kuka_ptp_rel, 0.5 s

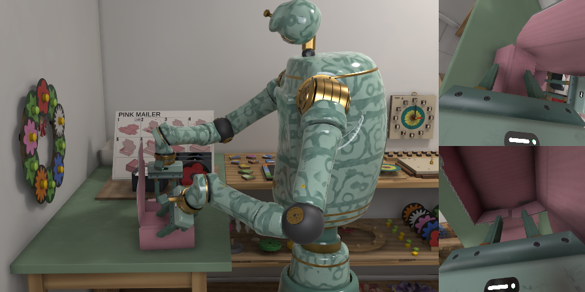R joints 57 18 -61 85 93 -121 -1, 492 -93 74, 2 1 -100, 99 11 2, 40. L joints 19 40 -38 116 44 -56 84, 479 141 80, 63 -45 -63, 9 -77 63, 54. Torso joints 355. Base. Camera 315 1429 600, 0 -97 -22, -100 0 -1

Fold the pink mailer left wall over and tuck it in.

R: PTP_REL {A1 -0.01, A2 0.04, A3 0.03, A4 -0.02, A5 0.00, A6 0.04, A7 -0.08}
R: GRIP(41.0)
L: PTP_REL {A1 2.43, A2 -9.59, A3 -3.90, A4 -0.49, A5 -9.90, A6 -19.33, A7 4.79}
L: GRIP(54.1)
